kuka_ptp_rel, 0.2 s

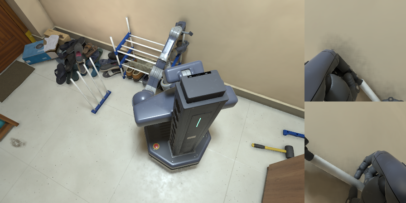R joints -48 70 89 54 10 53 15, 692 -231 498, 92 -39 1, -39 -92 -4, 9, tips 18 29 106, 18 60 108, 6 45 63, -10 43 56, -22 42 51. L joints -28 81 -21 40 13 -55 16, 682 -220 603, 35 -30 -89, -79 42 -45, 0, tips 21 -44 80, 17 -47 124, 6 -44 74, -10 -40 66, -22 -39 60. Torso joints 20. Base. Camera -416 213 1586, 48 -5 -88, -20 -98 -5

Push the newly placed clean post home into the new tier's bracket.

R: PTP_REL {A1 -3.53, A2 -0.43, A3 0.88, A4 4.09, A5 0.68, A6 -0.75, A7 -0.28}
R: GRIP(20.9)
R: SET_thumb({thumb_x -1.0, thumb_y -5.6, thumb_z 0.2})
R: SET_index({index_x -1.0, index_y 10.5, index_z -1.3})
R: SET_middle({middle_x 0.0, middle_y -2.1, middle_z 7.0})
R: SET_ring({ring_x 0.2, ring_y -1.2, ring_z 4.3})
R: SET_little({little_x -0.4, little_y -1.0, little_z 3.0})
L: PTP_REL {A1 0.01, A2 -0.19, A3 0.00, A4 -0.06, A5 -0.03, A6 0.24, A7 -0.01}
L: SET_index({index_x -1.1, index_y -1.5, index_z 0.1})
